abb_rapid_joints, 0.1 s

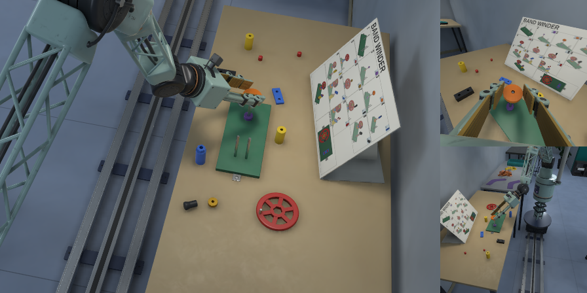R joints -40 52 104 -132 36 -22, 891 537 137, 81 11 -58, 14 -99 1, 56. Torso joints 157. Base. Camera 336 -405 1331, 27 53 -80, 93 -37 7
MoveAbsJ [-40.3,52.3,104.0,-132.5,36.1,-21.7], vmax, fine, tool0;
g_MoveTo 56.1;
Set_torso [156.6];
Set_base [0.0,0.0,0.0];

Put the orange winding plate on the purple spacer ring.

MoveAbsJ [-40.3,53.8,103.8,-133.9,37.0,-20.1], vmax, fine, tool0;
g_MoveTo 46.4;
Set_base [-0.1,0.0,0.0];
